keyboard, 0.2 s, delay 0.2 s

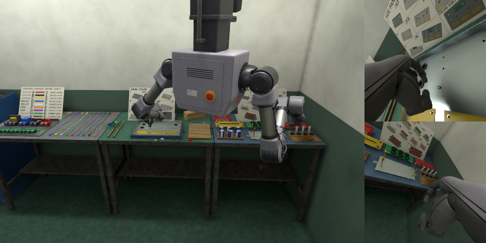R 631 593 1221, 0 100 0, 56 0 83, 11, tips 15 28 108, 22 65 109, 5 43 74, -11 40 66, -27 38 59. L -279 766 1670, -22 98 -1, 46 10 -88, 6, tips 15 -31 108, 22 -62 109, 5 -43 74, -11 -40 66, -27 -37 59. Base. Camera 1599, 0 40 92, 100 1 0

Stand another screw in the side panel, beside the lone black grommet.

R> x1 L> x1
